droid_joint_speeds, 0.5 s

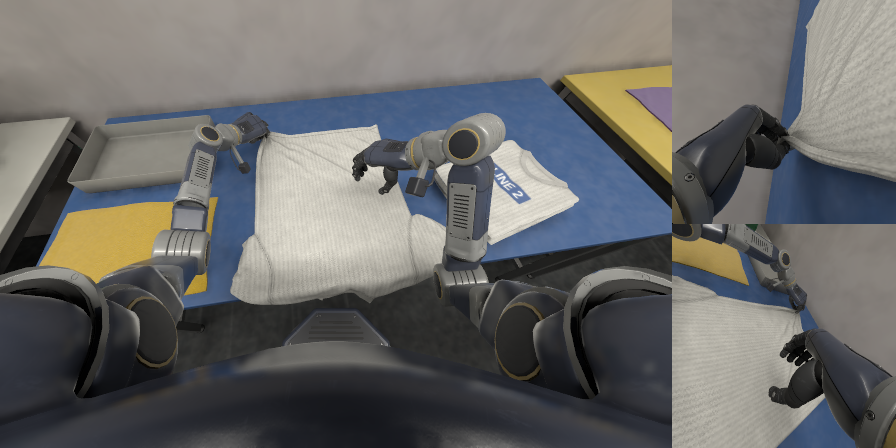R joints 20 31 -25 116 46 -103 -22, 437 -82 173, 8 11 -99, 57 81 14, 50, tips 15 14 124, 21 79 125, 4 79 125, -13 79 122, -27 82 109. L joints 28 47 -30 47 68 -41 -91, 738 265 47, 61 10 -79, -53 79 -31, 0, tips 15 -50 120, 20 -60 126, 3 -55 124, -13 -51 122, -27 -53 109. Torso joints 560. Base. Head 0 62. Camera 98 1 602, 47 0 -88, 0 -100 0

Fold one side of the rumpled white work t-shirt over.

[0.00, 0.00, 0.00, 0.00, 0.00, 0.00, 0.00, 0.48, 0.000, 0.000, 0.000, 0.000, 0.000, 0.000, 0.000, 0.000, 0.000, 0.000, 0.000, 0.000, 0.000, 0.000, 0.000, 0.08, -0.01, 0.03, 0.01, -0.09, 0.03, 0.08, 1.00, 0.000, 0.000, 0.000, 0.000, 0.000, 0.000, 0.000, 0.000, 0.000, 0.000, 0.000, 0.000, 0.000, 0.000, 0.000, 0.000, -0.042, 0.051, -0.161, 0.00, 0.00]
